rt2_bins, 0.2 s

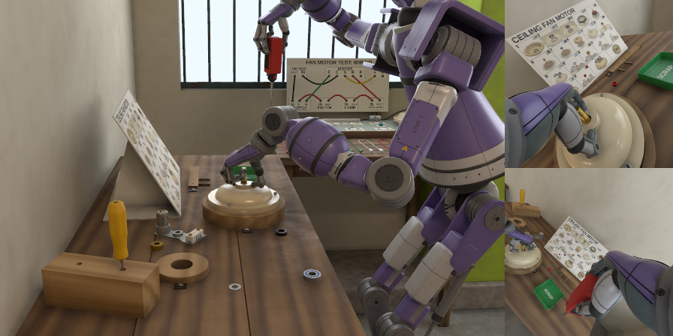R 388 -298 392, 0 0 -100, 97 24 0, 36, tips 17 13 124, 24 63 126, 7 66 124, -10 43 55. L 493 46 72, -6 -14 -99, -93 36 0, 23, tips 17 -19 107, 17 -72 108, 6 -44 68, -10 -41 60. Base. Camera 574 1307 509, -8 -95 -29, -100 8 1

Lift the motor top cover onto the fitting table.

0 128 128 128 128 128 128 198 128 128 128 128 128 128 128 128 128 128 128 128 128 129 132 128 128 128 233 128 126 127 128 130 127 128 128 128 128 128 128 128 128 128
